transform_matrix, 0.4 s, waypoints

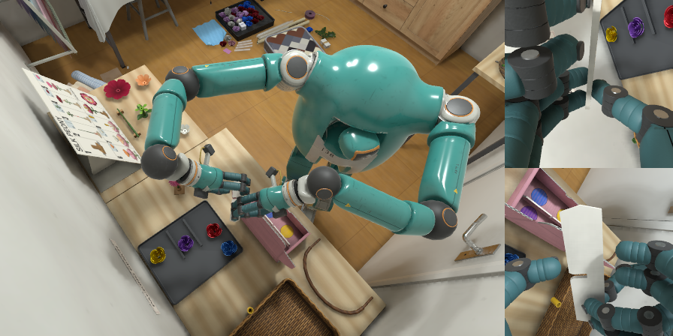R 419 -267 349, -25 64 -73, -11 73 67, 43, tips 0 -31 129, 12 29 131, -12 29 131. L 475 -243 346, 36 -68 -63, -23 60 -77, 0, tips 0 9 145, 12 -6 146, -12 -7 146. Base. Camera 674 -187 1050, -43 -8 -90, -32 94 7
right matrix: -0.961 -0.111 -0.252 0.419 -0.251 0.730 0.636 -0.267 0.114 0.674 -0.730 0.349; gripper: 0.043; thumb: 0.000 -0.031 0.129; index: 0.012 0.029 0.131; middle: -0.012 0.029 0.131
left matrix: -0.905 -0.227 0.359 0.475 -0.421 0.596 -0.684 -0.243 -0.059 -0.770 -0.635 0.346; gripper: 0.000; thumb: 0.000 0.009 0.145; index: 0.012 -0.006 0.146; middle: -0.012 -0.007 0.146
base: 0.000 0.000 0.000

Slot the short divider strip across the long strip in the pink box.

right matrix: -0.977 -0.037 -0.209 0.411 -0.162 0.768 0.620 -0.319 0.137 0.640 -0.756 0.366; middle: -0.012 0.029 0.130
left matrix: -0.909 -0.220 0.355 0.471 -0.412 0.611 -0.676 -0.238 -0.068 -0.761 -0.646 0.348; thumb: 0.000 -0.006 0.138; index: 0.012 0.005 0.141; middle: -0.012 0.004 0.142
